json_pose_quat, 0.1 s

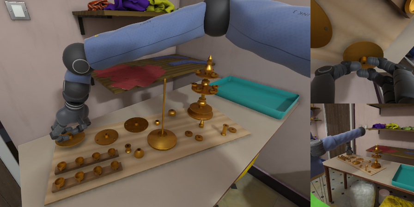R 891 154 45, 38 23 -90, -23 96 15, 1, tips 0 -15 160, 15 20 163, -15 -3 156. Camera 282 136 478, 73 -48 -49, -55 -84 2
{"arm": {"position": [0.891, 0.154, 0.045], "rotation": [0.204, -0.096, 0.969, 0.099], "gripper": 0.001, "thumb": [0.000, -0.015, 0.160], "index": [0.015, 0.020, 0.163], "middle": [-0.015, -0.003, 0.156]}}

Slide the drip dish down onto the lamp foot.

{"arm": {"position": [0.889, 0.150, 0.058], "rotation": [0.203, -0.096, 0.969, 0.100], "gripper": 0.000, "thumb": [0.000, 0.005, 0.146], "index": [0.015, -0.004, 0.148], "middle": [-0.015, -0.010, 0.151]}}
